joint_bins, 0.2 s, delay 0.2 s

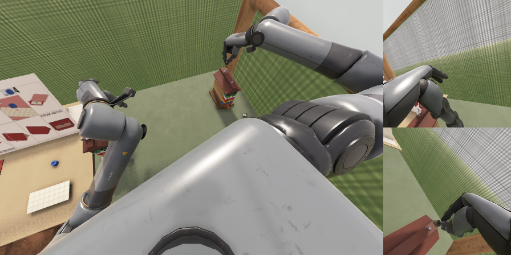R joints -41 78 32 120 79 -45 1, 459 -489 224, 9 -2 -100, 98 20 8, 0, tips 16 39 123, 24 52 125, 6 45 63, -13 42 57. L joints 16 21 -49 131 -30 -88 79, 507 40 282, 52 -22 -82, -82 -38 -42, 96, tips 17 13 122, 29 -106 123, 6 -107 125, -18 -107 121. Torso joints 710. Base. Camera 99 -34 643, 35 -24 -91, -57 -83 0

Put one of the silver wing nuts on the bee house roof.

128 128 127 128 127 129 128 0 128 128 128 128 128 128 128 128 128 128 128 128 128 128 128 128 128 128 128 255 128 128 128 128 128 128 128 128 128 128 128 128 128 128 128 128
